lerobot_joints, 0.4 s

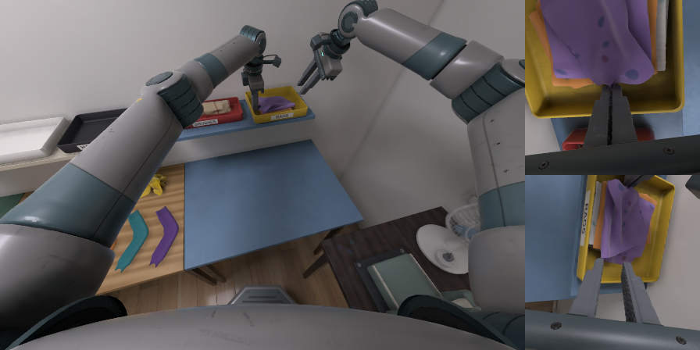R joints 95 33 -82 77 88 -69 -63, 818 -156 482, 42 32 -85, 84 22 49, 26. L joints 89 -2 -76 34 70 -87 -42, 852 31 378, 21 1 -98, -95 -24 -20, 2. Torso joints 868. Base. Head 0 52. Camera 134 -2 806, 62 0 -79, 0 -100 0
{"right_j1.pos": 95.1, "right_j2.pos": 33.1, "right_j3.pos": -82.4, "right_j4.pos": 77.3, "right_j5.pos": 87.7, "right_j6.pos": -69.5, "right_j7.pos": -63.0, "right_grip.pos": 20, "left_j1.pos": 88.7, "left_j2.pos": -1.6, "left_j3.pos": -75.8, "left_j4.pos": 34.3, "left_j5.pos": 70.1, "left_j6.pos": -86.9, "left_j7.pos": -41.6, "left_grip.pos": 1, "t1.pos": 868.4, "forward.pos": 0.0, "left.pos": 0.0, "turn_left.pos": 0.0, "pan.pos": -0.1, "tilt.pos": 51.7}

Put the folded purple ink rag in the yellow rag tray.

{"right_j1.pos": 95.1, "right_j2.pos": 33.1, "right_j3.pos": -82.4, "right_j4.pos": 77.3, "right_j5.pos": 87.7, "right_j6.pos": -69.5, "right_j7.pos": -63.0, "right_grip.pos": 20, "left_j1.pos": 90.7, "left_j2.pos": -1.7, "left_j3.pos": -75.0, "left_j4.pos": 34.8, "left_j5.pos": 70.0, "left_j6.pos": -88.3, "left_j7.pos": -41.1, "left_grip.pos": 0, "t1.pos": 868.4, "forward.pos": 0.1, "left.pos": 0.0, "turn_left.pos": 0.0, "pan.pos": -0.1, "tilt.pos": 51.6}
